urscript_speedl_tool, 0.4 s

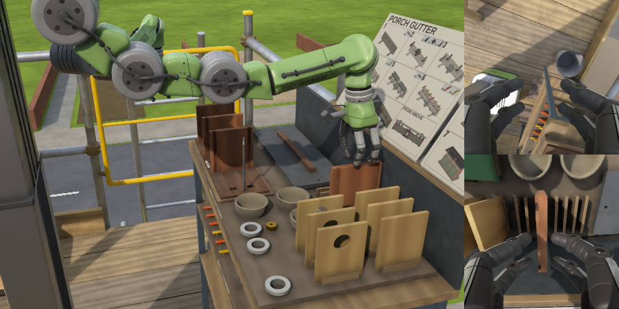R 298 499 1028, 11 99 3, -24 0 97, 25, tips 19 -20 147, 18 20 147, -18 20 146, -18 -20 146. L -290 551 1699, 0 100 0, 85 0 53, 46, tips 18 31 146, 18 -31 147, -18 -31 147, -18 31 147. Base. Camera 685, -1 43 90, 100 2 0

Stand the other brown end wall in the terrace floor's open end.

speedl(in_tool([0.002, 0.000, 0.014, 0.00, 0.00, 0.00]), a=5) # right
rq_move(205) # right
set_thumb([0.000, 0.000, 0.000]) # right
set_index([0.000, 0.000, 0.000]) # right
set_middle([0.000, 0.000, 0.000]) # right
set_ring([0.000, 0.000, 0.000]) # right
speedl(in_tool([0.001, -0.001, 0.000, 0.00, 0.00, 0.00]), a=5) # left
rq_move(161) # left
set_thumb([0.000, 0.000, 0.000]) # left
set_index([0.000, 0.000, 0.000]) # left
set_middle([0.000, 0.000, 0.000]) # left
set_ring([0.000, 0.000, 0.000]) # left
set_base([0.000, 0.000, 0.000])
